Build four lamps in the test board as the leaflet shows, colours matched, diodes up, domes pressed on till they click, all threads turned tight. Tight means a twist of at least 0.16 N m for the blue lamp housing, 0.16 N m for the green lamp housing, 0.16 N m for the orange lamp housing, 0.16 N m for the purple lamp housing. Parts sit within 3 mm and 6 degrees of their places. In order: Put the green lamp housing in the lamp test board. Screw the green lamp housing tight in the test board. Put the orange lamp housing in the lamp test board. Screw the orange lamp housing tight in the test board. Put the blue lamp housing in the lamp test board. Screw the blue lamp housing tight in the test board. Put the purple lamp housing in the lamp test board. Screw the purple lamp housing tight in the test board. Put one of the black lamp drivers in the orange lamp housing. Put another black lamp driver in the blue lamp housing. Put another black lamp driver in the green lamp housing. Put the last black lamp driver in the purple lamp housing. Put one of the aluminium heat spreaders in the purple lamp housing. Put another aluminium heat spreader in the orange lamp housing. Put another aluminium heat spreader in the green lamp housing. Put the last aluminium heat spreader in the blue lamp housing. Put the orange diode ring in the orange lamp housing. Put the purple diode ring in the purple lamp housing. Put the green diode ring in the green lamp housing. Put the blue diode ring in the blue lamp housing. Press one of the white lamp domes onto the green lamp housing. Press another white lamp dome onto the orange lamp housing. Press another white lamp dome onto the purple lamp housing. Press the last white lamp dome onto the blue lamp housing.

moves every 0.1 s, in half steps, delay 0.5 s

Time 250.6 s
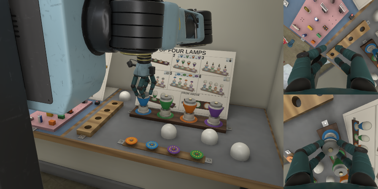C522 R504593480500600500564500577032t519476630i519524630m481525631r481475631e538519413 L436568466500600500591500542019t519518631i519482631m481482631r481518631e360512460

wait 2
R500472498i500501500
R499448492500498500500t500499500i500502500m500502500r500499500e508470497
R494440461500494500500
R486452424500488500500i500501500
R482482391498482500500
R480510375498480500500
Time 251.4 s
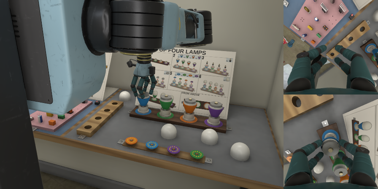C522 R504590480500600500564500577039t518472631i519528631m481527631r481472631e538519413 L436568467500600500591500542019t519518631i519482631m481482631r481518631e360512460

R477532367498478500500
R477538367498478502500
R475540364496476502500
R475540366496476502500
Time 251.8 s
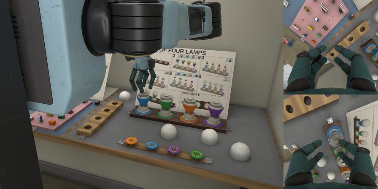C522 R502583470500600501559499581041t518471631i519529631m481529631r481472631e545513407 L436568467500600500591500542019t519518631i519482631m481482631r481518631e360512460

R475542366498478500500
R476544371498480500500e522514464
R482544393498482500500
R486544424498486502500
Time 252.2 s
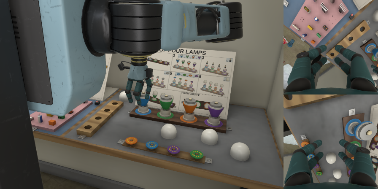C522 R498589448500600501548499588041t518471631i519529631m481529631r481472631e554514398 L436568466500600500591500542019t519518631i519482631m481482631r481518631e360512460

R493532457
R496516481
hold
hold
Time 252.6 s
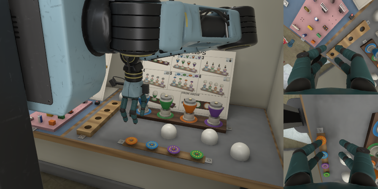C522 R494597426500600501536499593041t518471631i519529631m481529631r481472631e558517391 L436568466500600500591500542019t519518631i519482631m481482631r481518631e360512460

hold
hold
hold
hold
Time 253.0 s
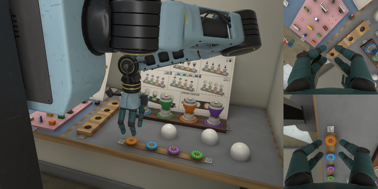C522 R493601421500600500533500594041t518471631i519529631m481529631r481472631e558519390 L436568466500600500591500542019t519518631i519482631m481482631r481518631e360512460

R498514500
R496530500500500498500
R496546500
R498550498
R498550498
R500542498
R500528498
hold
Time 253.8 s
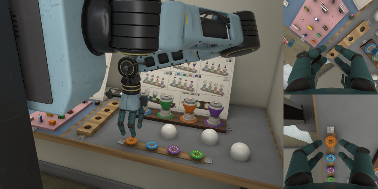C522 R493604421500600500533500594041t518471631i519529631m481529631r481472631e557521391 L436568466500600500591500542019t519518631i519482631m481482631r481518631e360512460

hold
Rt500506500i500494500m500495500r500505500
Rt500512500i500488500m500489500r500511500
Rt500512500i500488500r500511500
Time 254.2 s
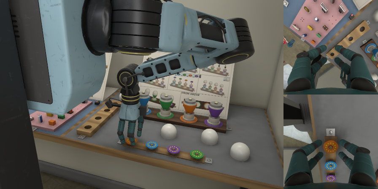C522 R493612421501600500533500594041t518471631i519529631m481529631r481472631e555525392 L436568466500600500591500542019t519518631i519482631m481482631r481518631e360512460

Rt500501500i500498500m500499500r500502500
Rt500503499i500493498m500494499r500506499
Rm500494498
Rt500505499i500493498
